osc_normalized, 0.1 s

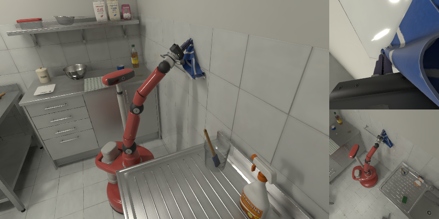R 453 295 1395, 51 63 58, 37 45 -81, 2. Camera 822 -875 1641, -37 77 -52, 91 41 -5

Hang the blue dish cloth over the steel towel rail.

[-0.019, 0.022, 0.005, 0.003, 0.003, 0.009, 0.99]
